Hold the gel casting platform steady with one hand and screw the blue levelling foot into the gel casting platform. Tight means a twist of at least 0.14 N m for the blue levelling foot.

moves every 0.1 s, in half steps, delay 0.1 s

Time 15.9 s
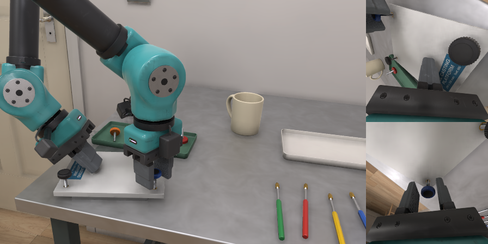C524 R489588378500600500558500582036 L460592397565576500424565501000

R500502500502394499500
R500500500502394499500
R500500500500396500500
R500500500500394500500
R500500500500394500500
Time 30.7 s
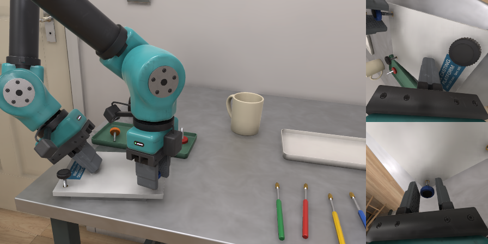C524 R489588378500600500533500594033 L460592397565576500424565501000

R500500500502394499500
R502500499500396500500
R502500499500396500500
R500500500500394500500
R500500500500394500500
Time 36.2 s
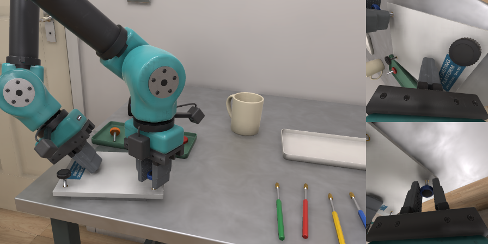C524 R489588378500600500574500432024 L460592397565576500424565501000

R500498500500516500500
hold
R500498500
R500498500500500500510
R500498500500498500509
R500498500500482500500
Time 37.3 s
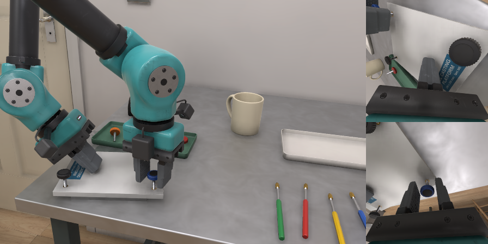C524 R489588378500600500595500469033 L460592397565576500424565500000

R502500499501394502500
R502502499503394501500
R500500500502394499500
R500500500500394500500
R501500502500396500500
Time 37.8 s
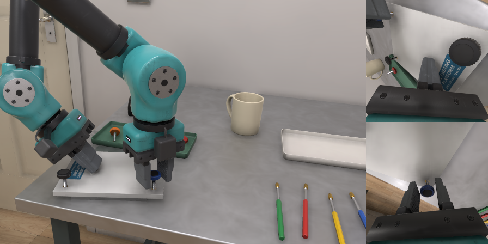C524 R489588378500600500577500564033 L460592397565576500424565500000

R500502500502396499500
R500500500502394499500
R500500500500394500500
R500500500500396500500
R500500500500394500500
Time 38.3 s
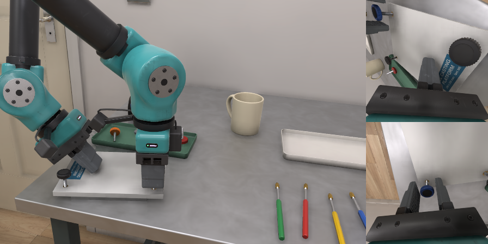C524 R489588379500600500490500599033 L460592397565576500424565500000

R502500499500394500500
R500500500502394499500
R500502500502394499500
R500500500500394500500
R500500500500394500500
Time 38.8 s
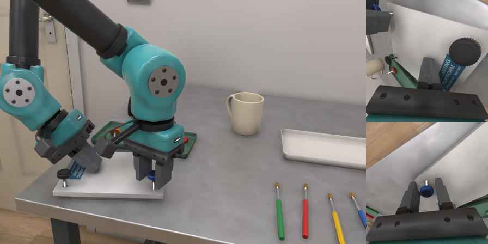C524 R489588378500600500411499546033 L460592397565576500424565500000

R502500499502394499500
R502502499502396499500
R500502500500396500500
R500500500499396498500
R500500500502396499500
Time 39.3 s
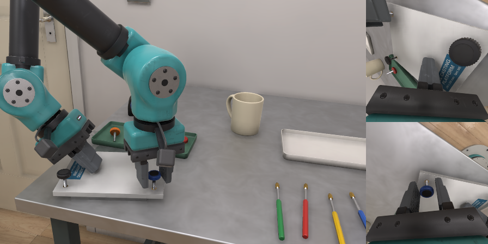C524 R489588378499600500413499450033 L460592397565576500424565500000

R500500500502394499500
R500500500500394500500
R500500500500394500500
R502500499502396499500
R502500499502430499500
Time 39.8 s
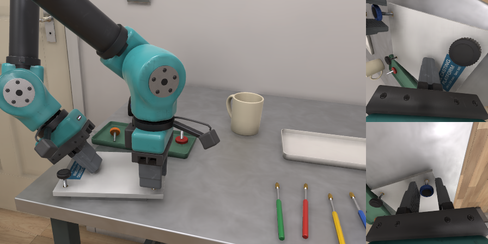C524 R489588379499600500494500400033 L460592397565576500424565500000

R500500500500474500500
hold
R500500500500500500486
hold
hold
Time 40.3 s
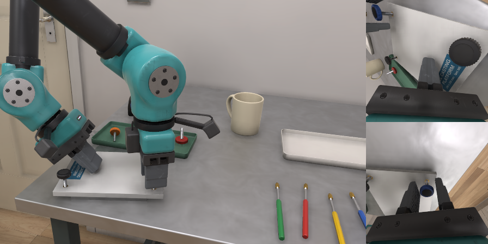C524 R489588378499600500525500403033 L460592397565576500424565500000

hold
R500502500500504500500
R500502500500536500494
R500502500500578500500
R500502500498602501500
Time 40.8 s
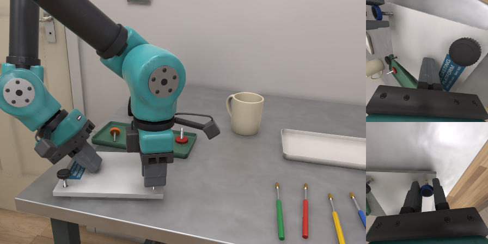C524 R489588379500600500515500401024 L460592397565576500424565500000

R500502500498604501500
R500502500498604501500
R500500500498604501500
R500500500498606501500
R499500498499606503500
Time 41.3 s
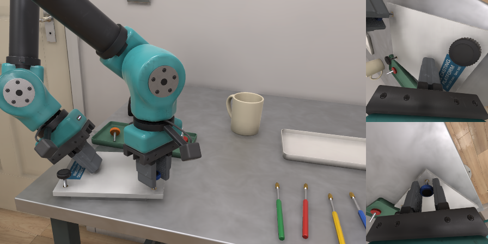C524 R489588379500600500427500432024 L460592397565576500424565500000

R499500498501604502500
R499500498498606501500
R499500498498606501500
R499500498501606502500
R499500498501604502500
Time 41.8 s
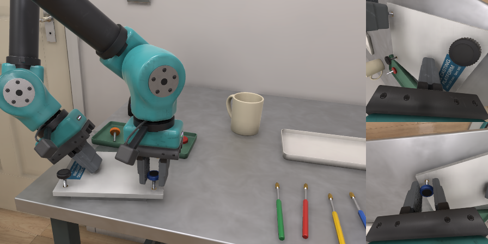C524 R489588379500600500403500525024 L460592397565576500424565501000

R499500498499606503500
R499500498499606503500
R499500498498606501500
R498500501500606500500
R498500501501606502500
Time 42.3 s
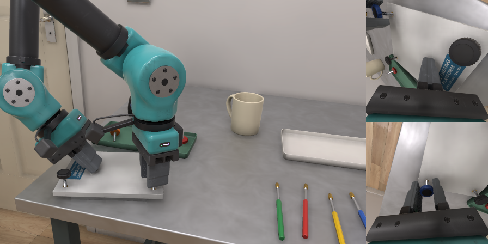C524 R489588379500600500468500595024 L460592397565576500424565501000

R498500501499608503500
R498500501498604501500
R498500501500606500500
R498500501500608500500
R498500501501604502500
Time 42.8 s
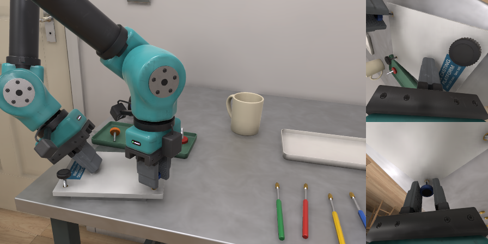C524 R489588378500600500563500578024 L460592397565576500424565501000

R498500501501604502500
R498500501498604501500
R498500501498606501500
R501500502501606502500
R501500502501606502500
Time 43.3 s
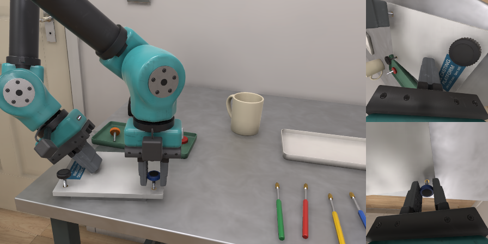C524 R489588378500600500600500490024 L460592397565576500424565501000

R501500502500606500500
R501500502500586500500
R500500500500542500500
R500500500500512500500
hold
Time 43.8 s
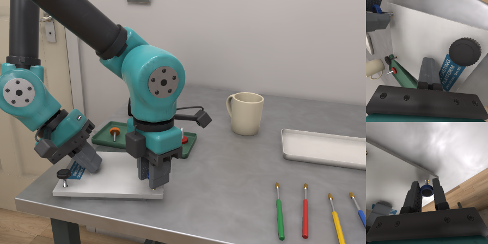C524 R489588378500600500564500423024 L460592397565576500424565501000

hold
R501500502500498500510
R501500502500488500509
R501500502500452500500
R500500500500416500500
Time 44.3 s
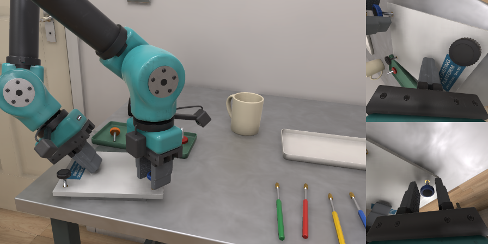C524 R489588379500600500569500428033 L460592397565576500424565501000

R500500500500398500500
R502500499500396500500
R502500499500396500500
R500500500500396500500
R500500500501396502500
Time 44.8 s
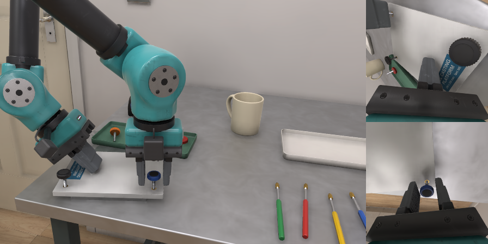C524 R489588379500600500599500515033 L460592397565576500424565501000

R500500500501394502500
R500500500502394499500
R500500500502394499500
R499502498500394500500
R500502500500394500500
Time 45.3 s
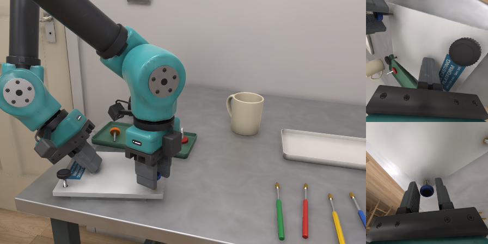C524 R489588379500600500541500591033 L460592397565576500424565501000

R502500499502396499500
R502500499502396499500
R500500500500396500500
R500500500500392500500
R500500500500396500500
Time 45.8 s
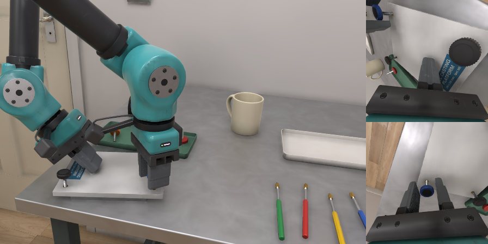C524 R489588379499600500446500584033 L460592397565576500424565501000

R500500500500396500500
R500500500502394499500
R500500500502396499500
R500500500500396500500
R500502500500396500500
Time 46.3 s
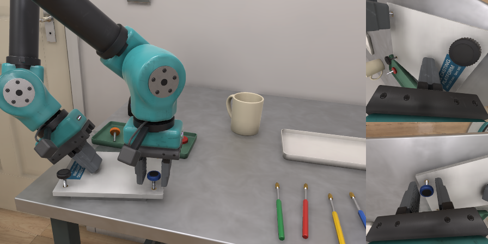C524 R489588378499600501401499511033 L460592397565576500424565501000

R502502499502394499500
R502500499502394499500
R500500500499394498500
R500500500499394498500
R500500500500396500500
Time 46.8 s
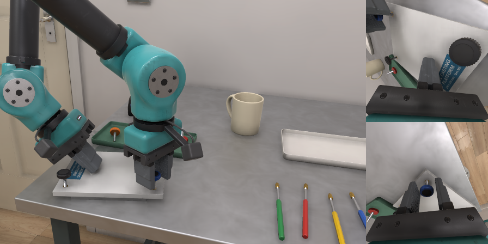C524 R489588378500600500444500417033 L460592397565576500424565501000

R500500500502396499500
R500500500502396499500
R502500499500424500500
R502500499500466500500
R500500500
